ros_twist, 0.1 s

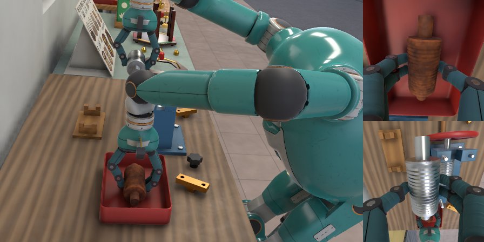R 547 -24 226, 1 0 -100, -100 0 -1, 43, tips 0 -30 145, 12 30 147, -12 30 147. L 537 262 33, 0 3 -100, 100 0 0, 43, tips 0 30 145, 12 -30 147, -12 -30 147. Base. Camera 580 1059 590, -15 -89 -44, -99 10 12

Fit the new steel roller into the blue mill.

right_twist: {linear: {x: -0.192, y: 0.057, z: -0.014}, angular: {x: 0.00, y: 0.00, z: 0.00}}
right_gripper: {position: 0.028}
right_thumb: {thumb_x: 0.000, thumb_y: 0.000, thumb_z: 0.000}
right_index: {index_x: 0.000, index_y: 0.000, index_z: 0.000}
right_middle: {middle_x: 0.000, middle_y: 0.000, middle_z: 0.000}
left_twist: {linear: {x: 0.000, y: 0.000, z: 0.000}, angular: {x: 0.00, y: 0.00, z: 0.00}}
left_gripper: {position: 0.044}
left_thumb: {thumb_x: 0.000, thumb_y: 0.057, thumb_z: 0.011}
left_index: {index_x: 0.000, index_y: -0.047, index_z: 0.006}
left_middle: {middle_x: 0.000, middle_y: -0.047, middle_z: 0.005}
cmd_vel: {linear: {x: 0.000, y: 0.000}, angular: {z: 0.00}}
